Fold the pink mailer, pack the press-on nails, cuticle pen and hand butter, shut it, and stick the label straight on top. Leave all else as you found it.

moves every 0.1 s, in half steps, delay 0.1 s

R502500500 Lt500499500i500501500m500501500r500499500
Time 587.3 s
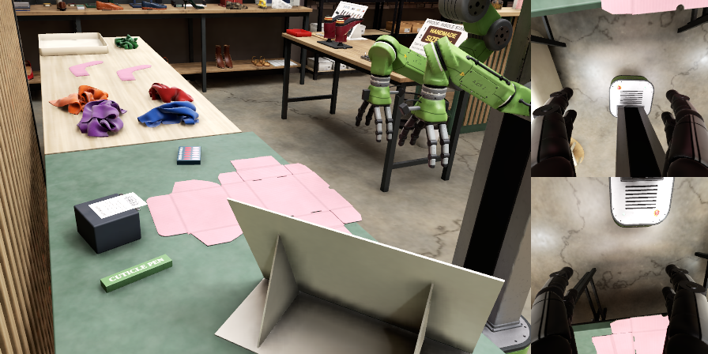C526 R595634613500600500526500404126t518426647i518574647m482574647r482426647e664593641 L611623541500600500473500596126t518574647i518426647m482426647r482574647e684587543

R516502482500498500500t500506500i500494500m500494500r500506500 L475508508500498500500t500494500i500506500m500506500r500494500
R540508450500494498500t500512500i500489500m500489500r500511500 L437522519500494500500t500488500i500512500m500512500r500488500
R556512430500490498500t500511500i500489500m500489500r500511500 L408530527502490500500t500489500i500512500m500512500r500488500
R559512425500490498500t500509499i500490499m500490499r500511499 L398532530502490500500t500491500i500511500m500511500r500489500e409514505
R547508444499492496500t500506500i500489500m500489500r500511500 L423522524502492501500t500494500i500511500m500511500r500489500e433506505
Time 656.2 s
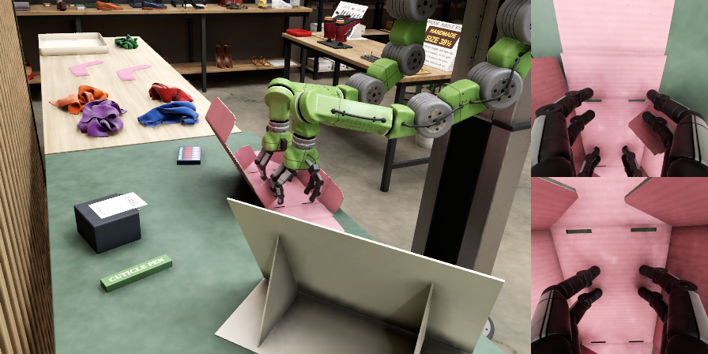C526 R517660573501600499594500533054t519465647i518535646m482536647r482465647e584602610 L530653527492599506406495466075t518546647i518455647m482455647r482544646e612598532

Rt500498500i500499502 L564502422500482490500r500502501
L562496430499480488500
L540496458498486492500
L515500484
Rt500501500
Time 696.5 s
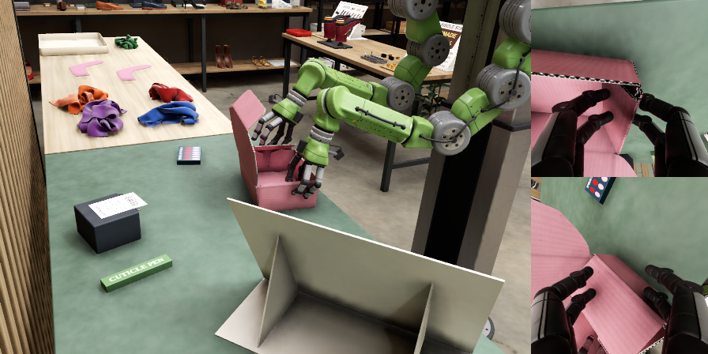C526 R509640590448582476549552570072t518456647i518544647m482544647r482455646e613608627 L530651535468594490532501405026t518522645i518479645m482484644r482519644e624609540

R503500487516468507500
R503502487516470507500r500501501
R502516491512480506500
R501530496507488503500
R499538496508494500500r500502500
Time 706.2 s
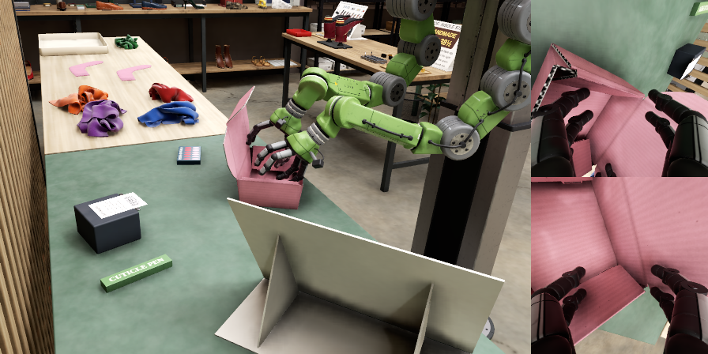C526 R507644583449586506421450535096t518442647i518554647m482557647r482438646e603602620 L512642539429570496438435455082t518548647i518450647m482452646r482548646e633612540

R477504499503480493500i500512498r500496499 L514508497494482510500
R476502495501480498500i500511498r500499500 L514508497497482505500
R478502493500480500500i500509498r500501500 L512506497499480504500
R482502494499484502500t500506500i500501499m500496500r500504501 L510506498498482499500
R500504500496496511500t500512500i500492499m500490500r500511501 L503508497497490486500i500501499
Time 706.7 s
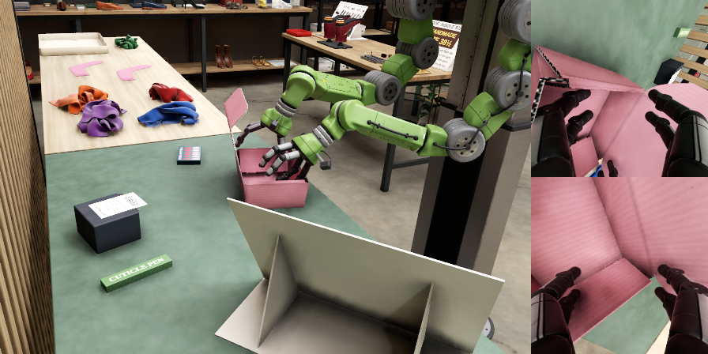C526 R501645581452588499413453518109t518438647i518563647m482562646r482432646e598601618 L515643538426565480453430447080t518548647i518451647m482452646r482548646e636614542

R515504505494508518500t500510500i500489500m500487500r500514501 L495508497497498476500
R523504509495512522500t500506500i500488500m500494500r500514501 L489504496497500470500
R520504508495510522500t500503500i500495500m500495500r500513500 L491500498500500471500i500498500
Rt500503500i500495500r500506500 L496500499500502484500
Rr500506500
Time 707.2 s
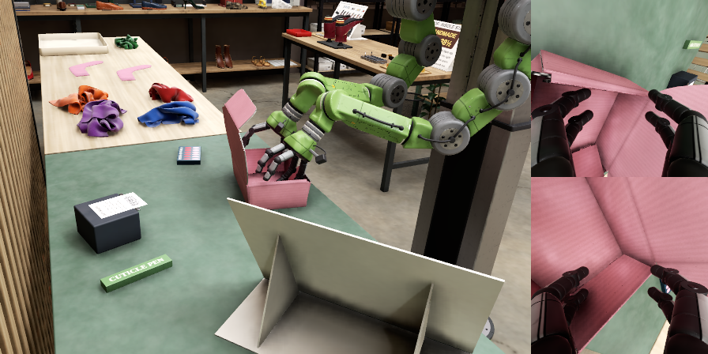C526 R504646582440580498422443526085t518450647i518551647m482550646r482447646e607605623 L513645537443579478440441446081t518548647i518451646m482452646r482548646e625609543

R502498501500500502500t500499500i500497500r500505500
Rt500501500 Li500501501
Rt500502500i500493500m500492500r500509501
R500498502497498507500t500510500i500483499m500482499r500519500
R500498502494496518500t500515499i500476498m500476498r500526499
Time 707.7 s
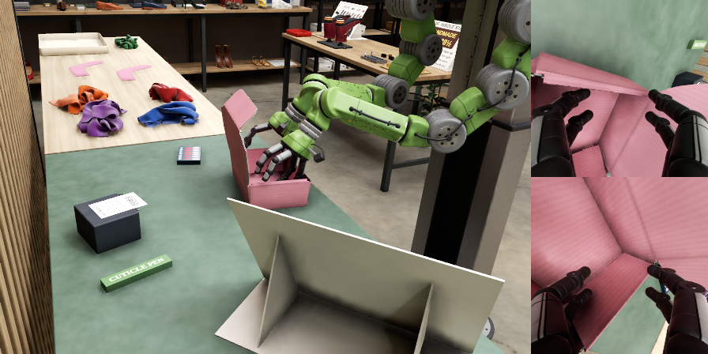C526 R504646582438579497424441526072t518454647i518542646m482542646r482453647e608605624 L513645537443579478439442446081t518548647i518451647m482452646r482548646e624609543

R499496502490494527500t500498500i500506500m500507500r500499500 Li500502500
R498494500486492530500t500492500r500490500
R496496501492494520500r500485500 L503498497498498500500
R496502499506496499500r500489500 L501498498496496499500
R491504498516500482500m500502500r500493500 L500498498494494499500
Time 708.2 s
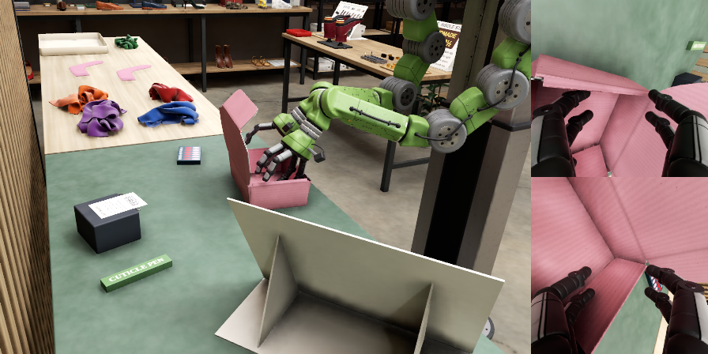C526 R502645582427567489433431527078t518453647i518547647m482547646r482452647e615607628 L513645537443579477440441446081t518548647i518451647m482452646r482548646e624609543

R489504496518500473500 L500498498494492499500i500503500
R491502498515500478500 L501498498496494499500
Rr500499500
R502498501503500497500r500501500
Rr500502500 Li500504500
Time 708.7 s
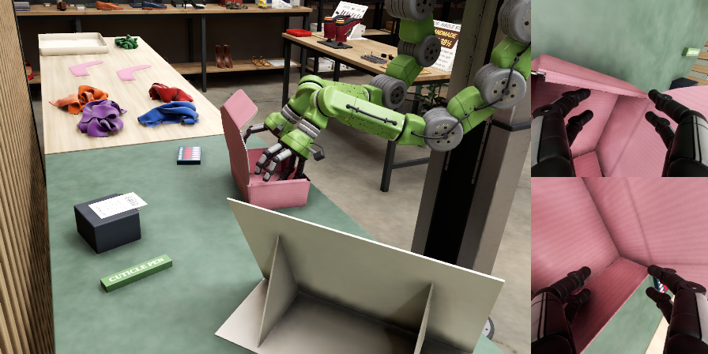C526 R500646582439579498422440520079t518452647i518548646m482548646r482447646e605605622 L513645537445579472442440445081t518548647i518451647m482452646r482548646e623608544

Rr500504500
Rr500505500
Rr500506500
R499494504r500506500 L503500495
R497490513r500506500 L506498488500498500500
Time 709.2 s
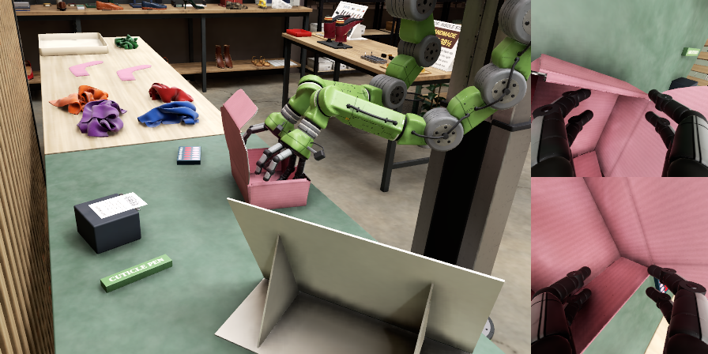C526 R500646582439579498422440520079t518452647i518548646m482548646r482448646e605605622 L513645537445579472442440445081t518548647i518451647m482452646r482548646e623608544

R496490519500498502500r500506500 L506498482i500504500
R495490522r500507500 L506498480
R496496517 L506502482498500499500
R498504511502498501500r500511501 L505508487i500508500
R500510508r500514501 L504514489i500511500
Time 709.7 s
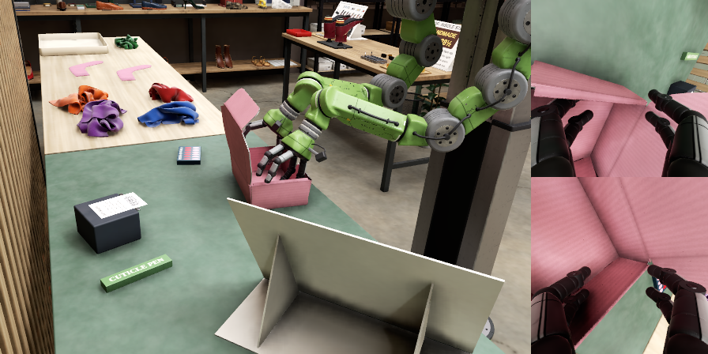C526 R499645585439579497422441521080t518452647i518548646m482548646r482444645e606604623 L514645534446579472443441443086t518548647i518446646m482452646r482548646e623608544

R500512508r500515501 L504516491i500512501
R497510507504496501500r500516501 L502516491i500512501
Rr500516501 Li500512501
R496506507r500516501
Rr500515501 Li500511502
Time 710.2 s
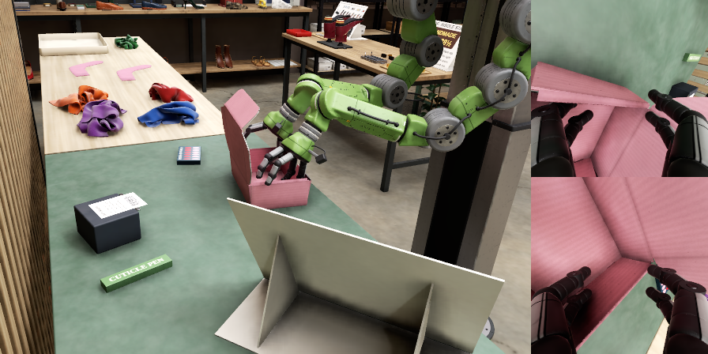C526 R500647585440580497421442521080t518452647i518548646m482548646r482450646e605605623 L514646534446580472443441442081t518548647i518451645m482452646r482548646e623608544

Rr500515501
L504508491
hold
L504508491496502501500
R498502509501500504500 L507508488499498502500
R498502511499502502500 L511510485501492504500
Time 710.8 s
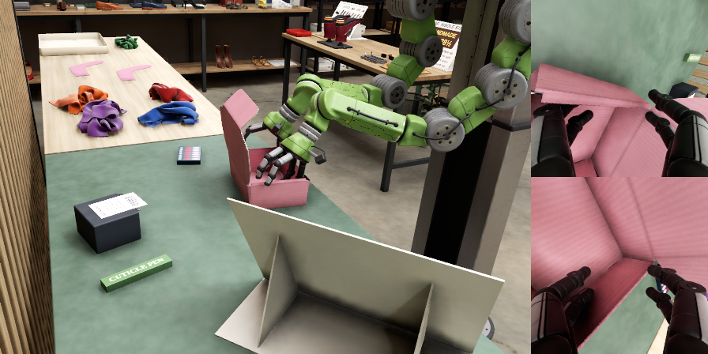C526 R500647585440580497422442521080t518452647i518548646m482548646r482453647e605605623 L514646534446580472444441442079t518548647i518453647m482452646r482548646e623608543

R498504511500502500500r500512500 L509512486500494500500i500507501
R496506509504500499500r500511500 L506514488499498494500
R496508507505498497500 L504516489498502492500i500505501
R496510507505496497500r500510500 L504516489498504492500
R497514507505496497500r500509500 L506520490498504492500i500504501
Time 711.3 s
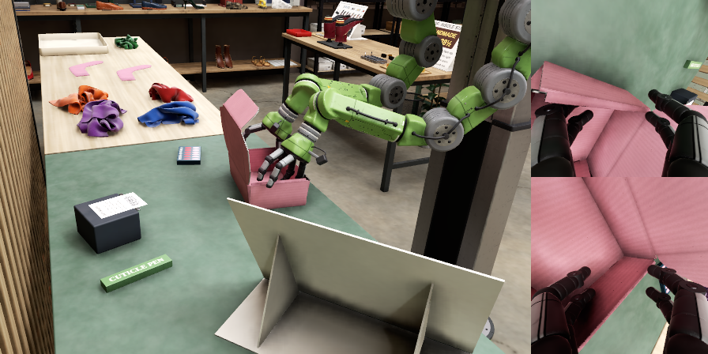C526 R500648586443582497420445524080t518452647i518548646m482548646r482454647e604604622 L514647533449581472446445437077t518548647i518455647m482452646r482548646e621607543

R500516508507498494500r500508500 L506522490498502492500i500503501
R500518508507498494500r500506500 L508526490498502490500i500501501
R500520510507498494500r500504500 L510526490498504490500i500499501
R502524510506496492500r500503501 L510530491498504490500i500498501
R505528511506496492500i500496501r500501501 L510534491498502490500i500496501r500497501
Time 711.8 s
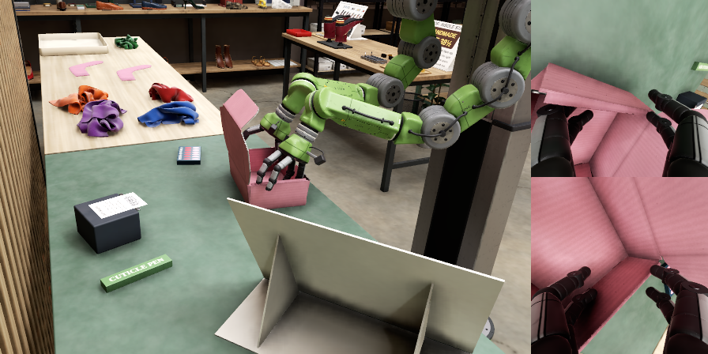C526 R500649585447585498418449523084t518452647i518552646m482548646r482458646e601604621 L514649534454585474442449436074t518548647i518458647m482452646r482551646e619606543

R505532511506498490500i500493502r500499501 L512536491499502488500i500494500
R505534511507498488500i500491502r500497501 L510536491499504486500i500494500r500492502
R503534512i500488502r500495501 L510536491499504488500i500493500r500489502
Ri500486503r500493501 Li500492500r500487502
R501534512i500484502r500492500 Li500493500r500484502
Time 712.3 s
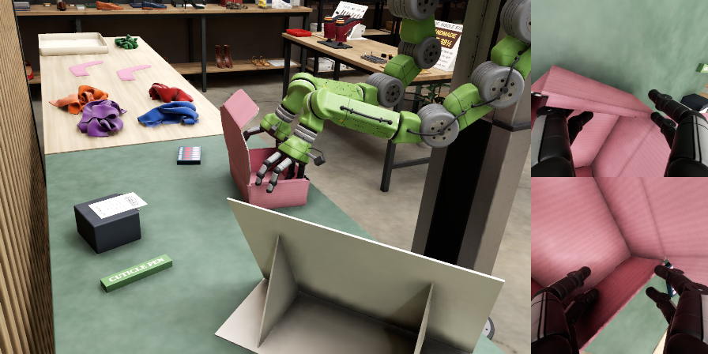C526 R500649585448586499416450522089t518452647i518557645m482548646r482459647e601603620 L515650533456586474441451436078t518548647i518454647m482452646r482558645e618606543

Ri500482503r500491500 Li500494500r500481503
Ri500480503r500492500 Lr500480503
Ri500479503r500493500 Lr500478502
Ri500477502r500493500 Lr500477502
Ri500476502 Lr500475501
Ri500475502 Lr500474501
Ri500473501 L508524498497504497500r500473501
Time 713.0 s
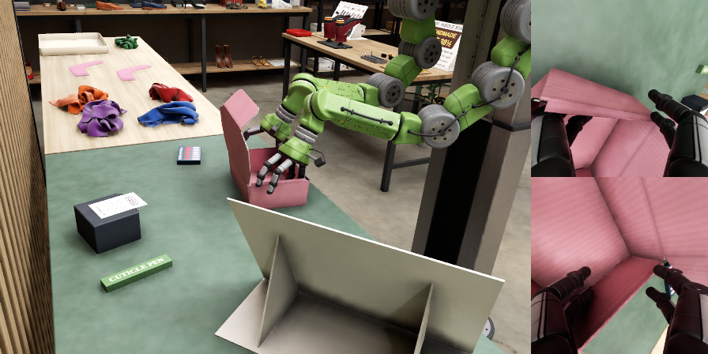C526 R500649586447585499417448521087t518452647i518555646m482548646r482451647e601604621 L515650533456586474442451435082t518548647i518450647m482452646r482556646e618606543

Ri500472501 L508516498495504503500i500498500r500472501
Ri500471501 L508510498494504508500r500472500
Ri500470501 L506502499493506512500i500501501r500473499
Ri500470500r500498499 L502502501490510509500
Ri500469500 L499504506486516503500i500505501
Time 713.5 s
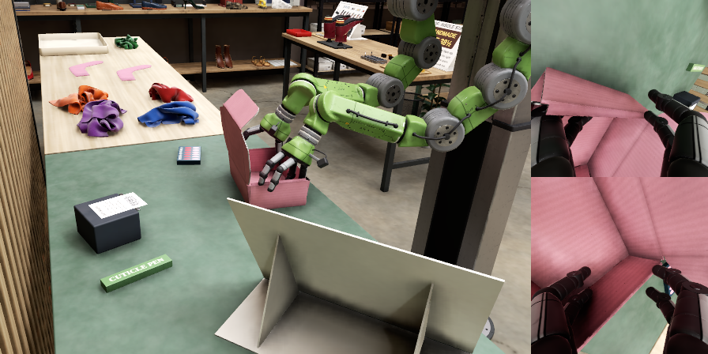C526 R500649586447585499417448521086t518452647i518554646m482548646r482450647e601604621 L515649532448581471447443437086t518548647i518446646m482452646r482544648e623608543

Ri500468500 L497508505490516492500i500507501r500485498
Ri500467499r500499500 L495514503496512482500i500510500r500489498
Ri500466499 L496522501499508480500i500512500r500491498
Ri500465499r500500501 L500528502500506482500i500513500r500491499
R506536509503500485500i500464498r500501500 L504532501502504481500i500512500r500491500
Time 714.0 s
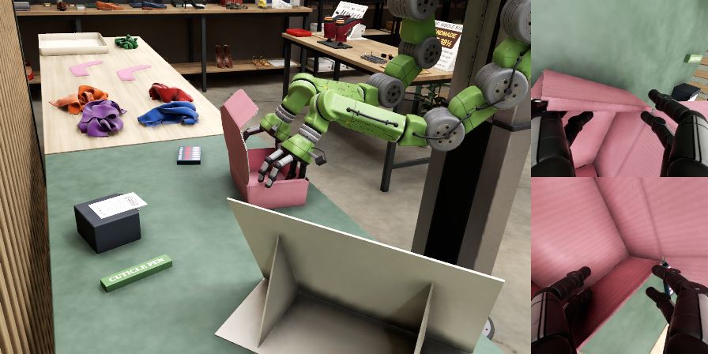C526 R500649586446584499417448521085t518452647i518554646m482548646r482450646e601604621 L514648533449581471440443444086t518548647i518446647m482452646r482543646e621607544

Ri500463498r500501500 L504536501503504479500i500512500r500490501
Ri500462497r500501500 L506540499503504479500
Ri500461497 L505544497503504479500i500509499r500487502
R506538509i500460497r500502500 L505544497503504479500r500484503
R506540509505502485500i500459496
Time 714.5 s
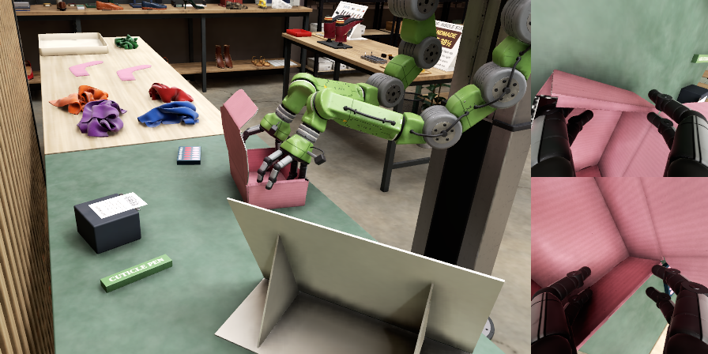C526 R500649586447585499417448521085t518452647i518554646m482548646r482450647e601604621 L515649534453584472437446444078t518548647i518454647m482452646r482552644e619606544

R506542509504502483500i500458496r500503500 L505544495i500505499r500480504
R509542510 L505544495502502481500r500478503
R509544510504500481500i500457495 Li500504499r500476503
R509546510r500504500 L505544495504502481500i500503499r500473503
Lr500471502
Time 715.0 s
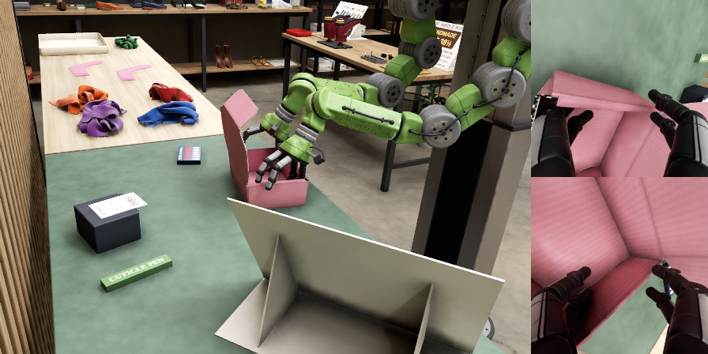C526 R500649586447585499417449520086t518452647i518554646m482548646r482450647e600603620 L515649535454585473436447444077t518548647i518455647m482452646r482556645e619606544

Ri500456494 Li500502498r500469502
Rr500504500 Li500501498r500467502
Ri500455494 Lr500466501
Ri500455493 Li500500499r500465501
R507546511504502481500r500505500 L507536496501502487500r500464500
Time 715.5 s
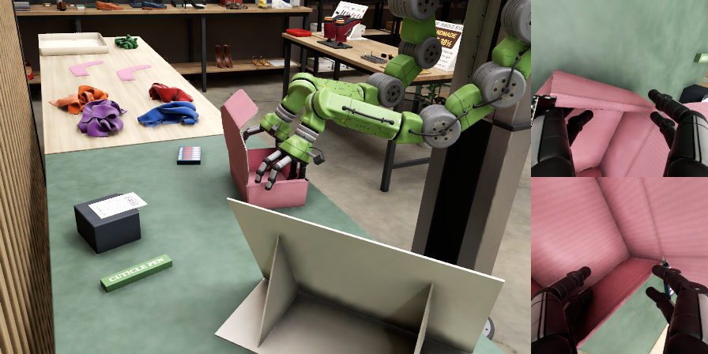C526 R500649586447585499417448520086t518452647i518554646m482548646r482451647e601604620 L515649534454584472436447444078t518548647i518454647m482452646r482556646e619606544

Ri500454493 L508526498499502496500r500463500
R509546510 L508516500499504502500i500501499r500462498
L511508502497504507500r500463497
Rr500507500 L507504503497504507500
Ri500456494 L498502500497502507500i500505500r500485497
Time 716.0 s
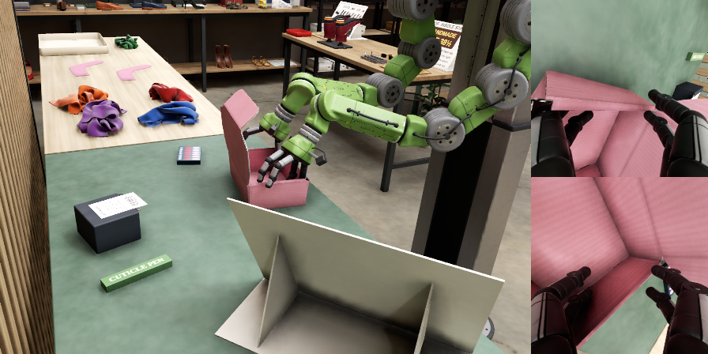C526 R500649586447585500417448520083t518452647i518551645m482548646r482450646e601604621 L516648535447580471441441446082t518548647i518450646m482452646r482528647e624609544

Rr500507500 L488498494497500507500r500519501
L482500494499500504500i500506501r500527502
L479502490500500502500r500523501
L483504490502500500500i500507501r500513499
Rr500508500 L488508491501500494500i500508501
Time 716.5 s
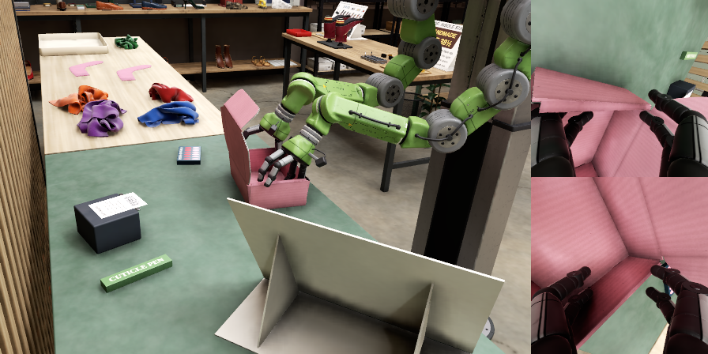C526 R500649586447585500417449521084t518452647i518552645m482548646r482451646e601603620 L513648533444577471444438445084t518548647i518449646m482452646r482544647e623608543

L490512494502500489500
Ri500457495 L493516496501500487500i500509501r500501500
Ri500458495r500509500 L497518497501502487500i500509501
L499520496502502489500i500509501
L501526496502502489500
